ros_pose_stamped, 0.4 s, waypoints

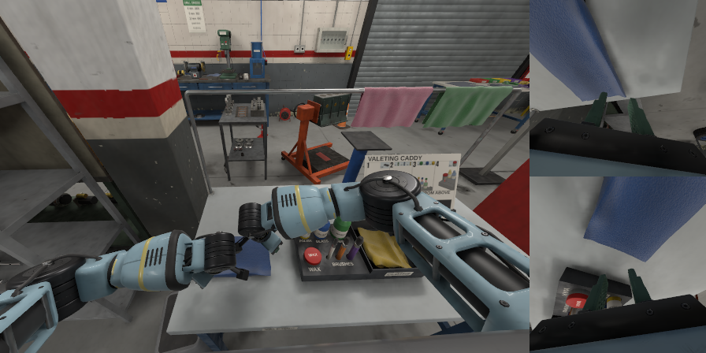R 437 -46 886, 21 -29 -93, 77 64 -2, 37. L 362 160 887, 24 36 -90, -84 55 0, 38. Base. Camera 99 -5 1454, 79 -4 -62, -5 -100 0
right_pose: {position: {x: 0.4374, y: -0.0457, z: 0.8865}, orientation: {x: 0.414, y: 0.892, z: -0.087, w: 0.159}}
right_gripper: {position: 0.0367}
left_pose: {position: {x: 0.3619, y: 0.1604, z: 0.8868}, orientation: {x: -0.465, y: 0.857, z: 0.106, w: 0.195}}
left_gripper: {position: 0.0377}
base: {forward: 0.0000, left: 0.0000, turn_left: 0.000}

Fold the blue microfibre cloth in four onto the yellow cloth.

right_pose: {position: {x: 0.4532, y: -0.0315, z: 0.8815}, orientation: {x: 0.313, y: 0.941, z: -0.069, w: 0.105}}
right_gripper: {position: 0.0397}
left_pose: {position: {x: 0.3687, y: 0.1000, z: 0.8768}, orientation: {x: -0.328, y: 0.925, z: 0.080, w: 0.177}}
base: {forward: -0.0004, left: 0.0006, turn_left: 0.000}
